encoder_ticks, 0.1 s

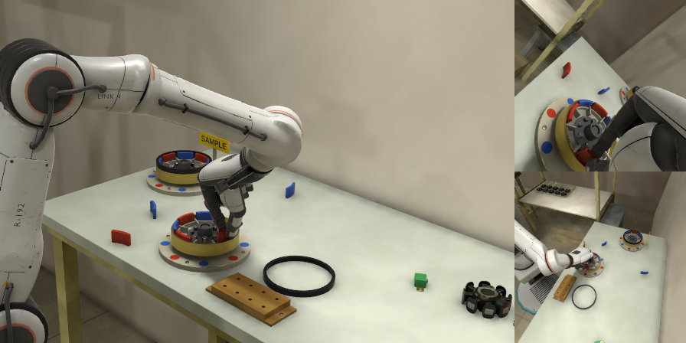R joints -8 8 107 25 82 -145, 517 229 924, 17 15 -97, -29 95 10, 0, tips 22 55 176, 23 78 178, 9 64 89, -14 61 79, -31 59 72. Torso joints 371. Base. Camera 12 -907 1544, 41 83 -37, 90 -43 4
1954,2135,3267,2328,2976,397,0,22,55,176,23,78,178,9,64,89,-14,61,79,-31,59,72,371,0,0,2048

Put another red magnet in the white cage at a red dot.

1955,2137,3270,2331,2971,393,0,22,65,172,25,66,174,9,63,90,-15,60,79,-30,59,72,371,0,0,2048
